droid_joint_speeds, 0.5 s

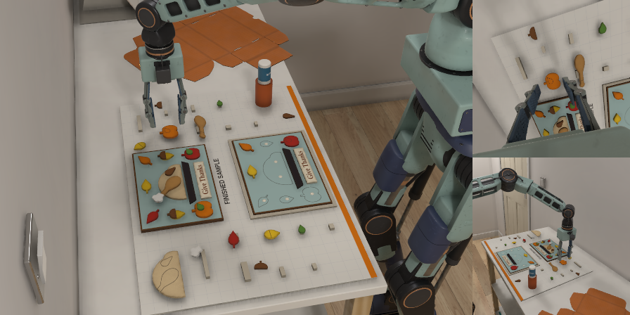R joints -5 74 -47 63 53 63 48, 638 -184 64, 0 1 -100, -100 1 0, 57. Torso joints 439. Base. Camera 711 1060 1018, -14 -74 -66, -98 20 -1

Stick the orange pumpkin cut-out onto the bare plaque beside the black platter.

[0.01, 0.02, 0.01, -0.02, 0.00, 0.00, 0.01, 0.59, 0.000, 0.000, 0.000, 0.000]
